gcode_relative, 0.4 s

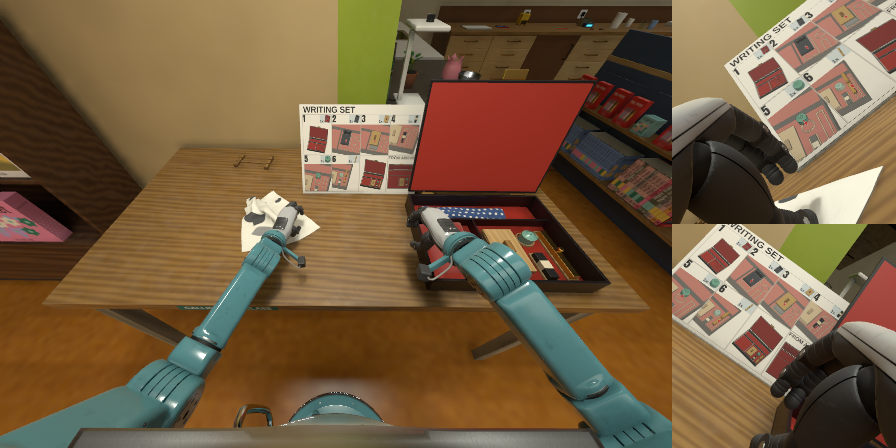R 491 -190 935, 42 17 -89, 90 -1 43, 34, tips 15 22 124, 21 71 125, 4 72 125. L 630 120 829, 64 -17 -75, -75 8 -65, 34, tips 15 -23 124, 21 -72 126, 4 -72 125. Base. Head 0 49. Camera 145 0 1364, 66 0 -75, 0 -100 0

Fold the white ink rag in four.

T1 G91 G1 X0.0 Y0.0 Z0.0 A0.0 B0.0 C0.0 S34.6
T2 G91 G1 X-27.3 Y-24.1 Z-0.4 A-0.7 B-0.2 C-1.8 S39.2
T2 M100 (thumb) -0.5 1.0 0.5
